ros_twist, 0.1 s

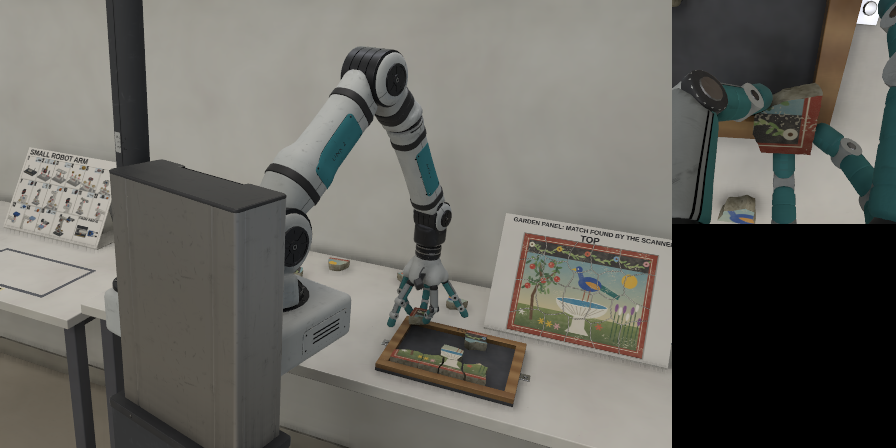R 565 -46 60, 0 0 -100, 58 81 0, 41, tips 0 -27 146, 90 -29 145, 17 24 146, -17 24 147, -100 -32 140. Base. Camera -648 -639 746, 77 55 -33, 59 -80 5

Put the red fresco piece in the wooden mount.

twist: {linear: {x: 0.000, y: 0.000, z: -0.022}, angular: {x: 0.00, y: 0.00, z: 0.00}}
gripper: {position: 0.026}
thumb: {thumb_x: 0.000, thumb_y: 0.000, thumb_z: 0.000}
index: {index_x: 0.000, index_y: 0.000, index_z: 0.000}
middle: {middle_x: 0.000, middle_y: 0.000, middle_z: 0.000}
ring: {ring_x: 0.000, ring_y: 0.000, ring_z: 0.000}
little: {little_x: 0.000, little_y: 0.000, little_z: 0.000}
cmd_vel: {linear: {x: 0.000, y: 0.000}, angular: {z: 0.00}}
